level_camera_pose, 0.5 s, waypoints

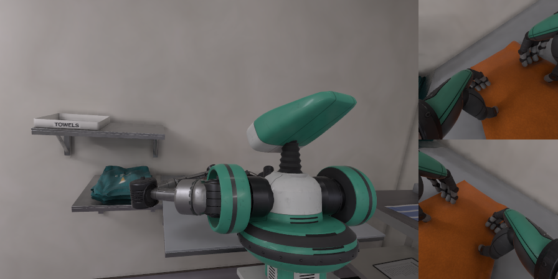R 230 514 1104, -20 98 0, -22 -4 98, 48, tips 15 14 124, 21 77 125, 4 78 125, -12 74 122, -27 74 109. L 95 513 1083, 20 98 8, 10 6 -99, 56, tips 15 -11 124, 21 -82 125, 4 -82 125, -12 -83 121, -27 -85 109. Base. Camera 1354, 2 19 98, 100 -9 0
R558629526480598500478496598048t500500500i500500500m500500500r500500500l500500500 L524628521520598508510506401056t500500500i500500500m500500500r500500500l500500500 B500500500

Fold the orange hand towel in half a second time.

R558629526480598499479496598040t500508500i500498500r500499500l500501500 L524629521520598508510506401033t501485499i500509500m500505500r499509501l500508500
